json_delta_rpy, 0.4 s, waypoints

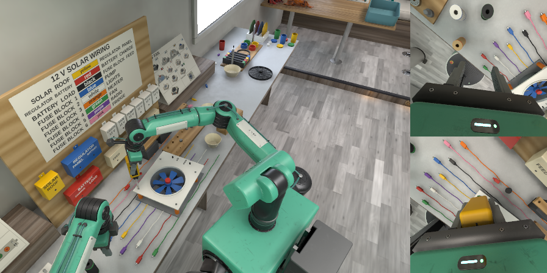R 637 83 236, 10 23 -97, 91 -41 0, 42. L 408 334 254, 0 0 -100, 76 -65 -1, 56. Base. Camera -97 416 1160, 48 -52 -70, -73 -68 1

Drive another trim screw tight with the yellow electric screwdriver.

{"right": {"position": {"x": 0.7, "y": 0.6, "z": -9.4}, "rotation": {"roll": 0.2, "pitch": -0.1, "yaw": 0.0}, "grip": 0.29}, "left": {"position": {"x": 0.5, "y": 0.1, "z": -0.2}, "rotation": {"roll": 0.1, "pitch": 0.0, "yaw": 0.0}}}
